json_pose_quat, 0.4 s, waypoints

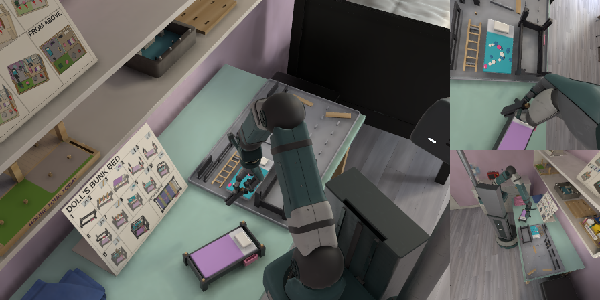R -42 -449 170, 61 -6 -79, -76 25 -60, 4, tips 16 34 124, 16 61 125, 6 45 63. Base. Camera 540 365 1508, -36 -55 -75, -83 55 -1
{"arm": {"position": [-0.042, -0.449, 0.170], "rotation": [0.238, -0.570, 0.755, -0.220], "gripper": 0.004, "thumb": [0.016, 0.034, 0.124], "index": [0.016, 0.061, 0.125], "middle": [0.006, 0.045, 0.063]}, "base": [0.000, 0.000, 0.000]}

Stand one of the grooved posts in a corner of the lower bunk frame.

{"arm": {"position": [-0.038, -0.405, 0.167], "rotation": [0.232, -0.390, 0.871, -0.186], "gripper": 0.000, "thumb": [0.016, 0.047, 0.119], "index": [0.018, 0.048, 0.120], "middle": [0.006, 0.045, 0.062]}}
